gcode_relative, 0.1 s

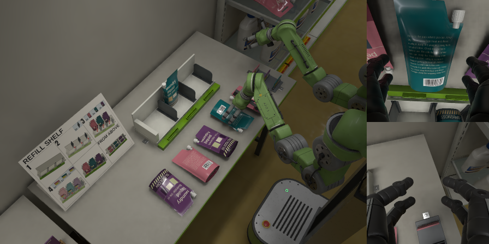R 659 -355 998, 68 -19 -71, -26 -97 0, 46, tips 19 -30 147, 18 31 147, -18 31 147, -18 -30 147. L 534 -19 872, 26 1 -96, -6 100 0, 123, tips 18 70 147, 18 -70 147, -18 -70 147, -18 70 146. Base. Camera 147 899 2195, 34 -45 -83, -80 -60 0

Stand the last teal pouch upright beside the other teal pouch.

T1 G91 G1 X0.0 Y0.0 Z0.0 A0.0 B0.0 C0.0 S46.1
T2 G91 G1 X0.8 Y-0.2 Z-9.7 A0.0 B-1.8 C-0.2 S123.4
